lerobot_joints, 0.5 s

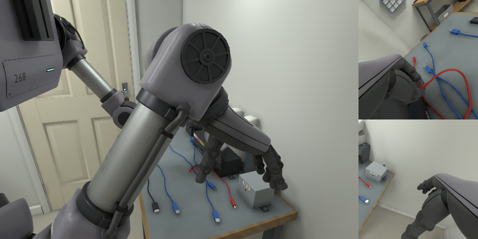R joints 25 23 123 -156 108 -167, 488 -226 296, 0 0 -100, 100 0 0, 96, tips 15 -12 123, 26 105 124, 5 106 125, -16 106 122, -40 102 103. L joints 31 -3 69 34 -90 -78, 571 145 55, 5 0 -100, -15 99 -1, 4, tips 15 -36 124, 21 -56 126, 5 -56 125, -12 -43 56, -28 -40 50. Torso joints 726. Base. Camera 359 -495 514, 11 92 -37, 99 -12 0
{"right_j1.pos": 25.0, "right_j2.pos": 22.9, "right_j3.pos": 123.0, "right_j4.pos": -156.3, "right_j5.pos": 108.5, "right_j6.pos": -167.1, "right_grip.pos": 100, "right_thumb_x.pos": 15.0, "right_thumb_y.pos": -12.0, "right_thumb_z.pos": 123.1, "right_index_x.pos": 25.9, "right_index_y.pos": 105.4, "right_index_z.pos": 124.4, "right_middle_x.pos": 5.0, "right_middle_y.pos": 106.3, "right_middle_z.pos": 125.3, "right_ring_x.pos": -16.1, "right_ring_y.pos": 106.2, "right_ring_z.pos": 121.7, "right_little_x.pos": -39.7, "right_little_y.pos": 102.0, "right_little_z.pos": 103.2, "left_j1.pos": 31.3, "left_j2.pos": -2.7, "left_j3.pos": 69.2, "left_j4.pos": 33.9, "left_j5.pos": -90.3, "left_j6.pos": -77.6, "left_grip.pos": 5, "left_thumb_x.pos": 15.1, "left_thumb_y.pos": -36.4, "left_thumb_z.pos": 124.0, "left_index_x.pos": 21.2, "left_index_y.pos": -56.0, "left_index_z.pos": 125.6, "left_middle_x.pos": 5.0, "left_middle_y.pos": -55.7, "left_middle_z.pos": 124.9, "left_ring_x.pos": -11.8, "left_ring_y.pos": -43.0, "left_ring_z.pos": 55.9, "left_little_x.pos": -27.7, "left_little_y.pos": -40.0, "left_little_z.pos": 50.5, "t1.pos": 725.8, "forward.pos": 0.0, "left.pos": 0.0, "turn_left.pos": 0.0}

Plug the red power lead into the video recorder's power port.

{"right_j1.pos": 25.1, "right_j2.pos": 22.8, "right_j3.pos": 122.9, "right_j4.pos": -156.5, "right_j5.pos": 108.4, "right_j6.pos": -167.2, "right_grip.pos": 100, "right_thumb_x.pos": 15.0, "right_thumb_y.pos": -12.0, "right_thumb_z.pos": 123.1, "right_index_x.pos": 25.9, "right_index_y.pos": 105.4, "right_index_z.pos": 124.4, "right_middle_x.pos": 5.0, "right_middle_y.pos": 106.3, "right_middle_z.pos": 125.3, "right_ring_x.pos": -16.1, "right_ring_y.pos": 106.2, "right_ring_z.pos": 121.8, "right_little_x.pos": -39.7, "right_little_y.pos": 102.0, "right_little_z.pos": 103.2, "left_j1.pos": 32.7, "left_j2.pos": -2.3, "left_j3.pos": 66.9, "left_j4.pos": 34.3, "left_j5.pos": -89.3, "left_j6.pos": -78.6, "left_grip.pos": 0, "left_thumb_x.pos": 20.3, "left_thumb_y.pos": -72.6, "left_thumb_z.pos": 105.0, "left_index_x.pos": 19.2, "left_index_y.pos": -33.2, "left_index_z.pos": 114.0, "left_middle_x.pos": 5.0, "left_middle_y.pos": -37.9, "left_middle_z.pos": 114.8, "left_ring_x.pos": -11.7, "left_ring_y.pos": -43.1, "left_ring_z.pos": 56.0, "left_little_x.pos": -27.5, "left_little_y.pos": -40.0, "left_little_z.pos": 50.4, "t1.pos": 725.7, "forward.pos": 0.0, "left.pos": 0.0, "turn_left.pos": 0.0}
